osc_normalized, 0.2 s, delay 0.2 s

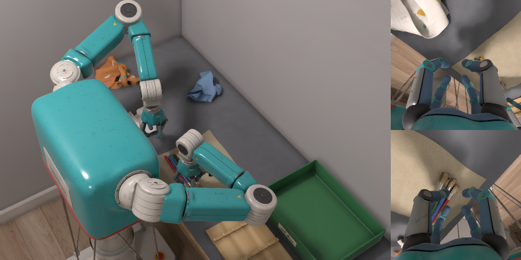R 276 -124 72, 1 2 -100, -96 29 0, 36, tips 0 -25 123, 25 0 123, 0 25 123, -25 0 123. L 276 111 105, 0 -1 -100, 100 -1 0, 34, tips 0 24 123, 23 0 123, 0 -23 123, -23 0 123. Base. Camera -270 -937 1484, 37 53 -76, 83 -55 2

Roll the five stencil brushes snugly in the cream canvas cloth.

[-0.041, -0.085, 0.010, 0.004, -0.003, 0.143, 0.43, 0.000, 0.000, 0.000, 0.000, 0.000, 0.000, 0.000, 0.000, 0.000, 0.000, 0.000, 0.000, -0.028, -0.080, -0.050, 0.000, 0.000, 0.000, 0.43, 0.000, 0.000, 0.000, 0.000, 0.000, 0.000, 0.000, 0.000, 0.000, 0.000, 0.000, 0.000, 0.000, 0.000, 0.000]
